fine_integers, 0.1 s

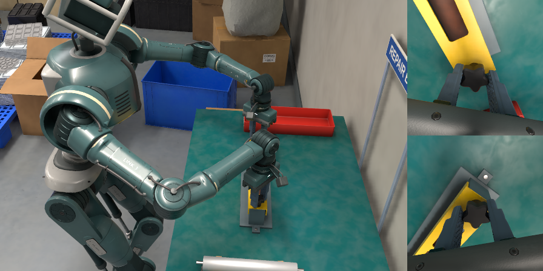R 536 -162 903, 0 -1 -100, -64 -76 1, 33. L 536 160 902, 0 0 -100, -80 60 0, 33. Base. Camera 450 -1125 1827, -7 81 -59, 100 8 0
53641,-16171,90264,29443,-10745,2,3316,53622,15961,90193,13990,-28125,-51,3320,0,0,0

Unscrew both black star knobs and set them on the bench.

53455,-16135,90260,31139,-3591,-161,19,53615,15737,90193,20100,-24131,-47,82,-2,-10,-2
